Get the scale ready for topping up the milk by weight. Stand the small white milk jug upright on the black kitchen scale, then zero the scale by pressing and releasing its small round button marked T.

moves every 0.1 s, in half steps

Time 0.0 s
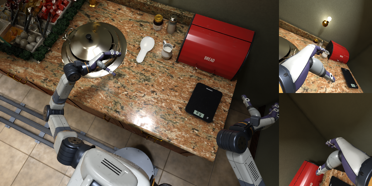C570 R611665301526533591596503471096t515488623i521606624m504606625r487607622l472604602e606694204 L463702364593532485481508402096t515512623i521394624m504394625r487393622l472396602e368747308

hold
B500503501
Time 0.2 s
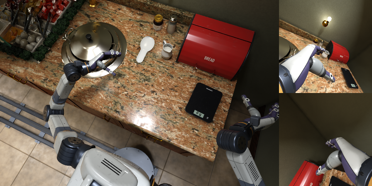C570 R611665301526533591596503471096t515488623i521606624m504606625r487607622l472604602e606694204 L463702364593532485481508402096t515512623i521394624m504394625r487393622l472396602e368747308

B500512505
B500524510
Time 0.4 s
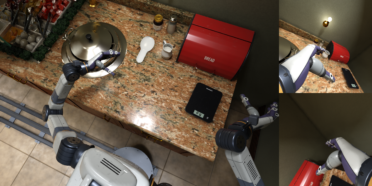C570 R609666303525533591596504472096t515488623i521606624m504606625r487607622l472604602e605694205 L460701364593533485482508402096t515512623i521394624m504394625r487393622l472396602e366747309

B500537515
B500548519
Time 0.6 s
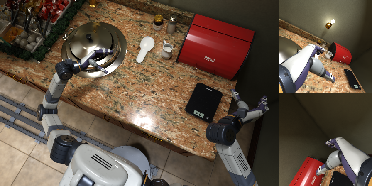C570 R598666310523533591597503474096t515488623i521606624m504606625r487607622l472604602e599694211 L449701368594533488484508402096t515512623i521394624m504394625r487393622l472396602e358747309

B500556523
B501563525
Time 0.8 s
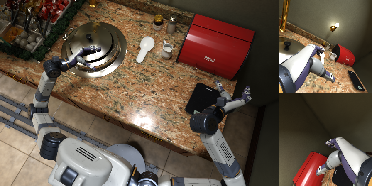C570 R587665317521533592597503477096t515488623i521606624m504606625r487607622l472604602e588694220 L436702371594533490487508401096t515512623i521394624m504394625r487393622l472396602e344747310

B503566527
B505568528
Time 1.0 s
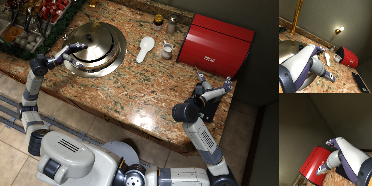C570 R571665328518533593598503480096t515488623i521606624m504606625r487607622l472604602e576694231 L418701376594533494491508401096t515512623i521394624m504394625r487393622l472396602e328747312

B506567527
B506564526
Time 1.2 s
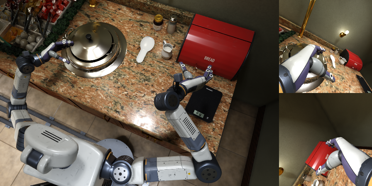C570 R549665342513533593599503485096t515488623i521606624m504606625r487607622l472604602e562694243 L394702383595532498496508400096t515512623i521394624m504394625r487393622l472396602e312747313

B507557524
B507549521
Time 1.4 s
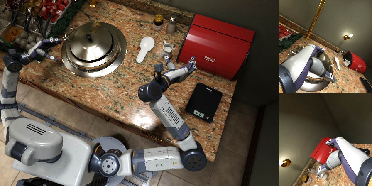C570 R534665351510533594599503489096t515488623i521606624m504606625r487607622l472604602e550694253 L377702386595532502499508400096t515512623i521394624m504394625r487393622l472396602e298747314

B506540516
B505529512
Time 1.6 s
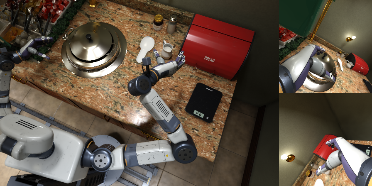C570 R526665356508533594599503490096t515488623i521606624m504606625r487607622l472604602e542694260 L369702388595532503501508400096t515512623i521394624m504394625r487393622l472396602e287747315

B503517507
hold
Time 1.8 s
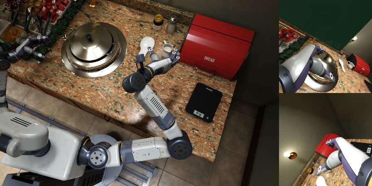C570 R520665360507533594600503492096t515488623i521606624m504606625r487607622l472604602e537694263 L363702390595532504502508400096t515512623i521394624m504394625r487393622l472396602e283747315

hold
hold
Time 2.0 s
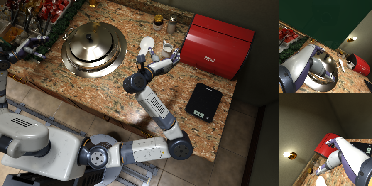C570 R522665359507533594600503492096t515488623i521606624m504606625r487607622l472604602e537694263 L364701389594532504502508400096t515512623i521394624m504394625r487393622l472396602e283747315

hold
hold
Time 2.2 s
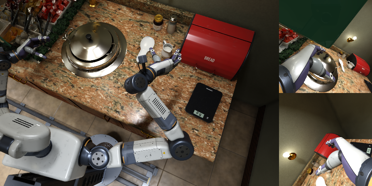C570 R522665359507533594600503492096t515488623i521606624m504606625r487607622l472604602e538694263 L365701389594533504502508400096t515512623i521394624m504394625r487393622l472396602e283747315

hold
hold
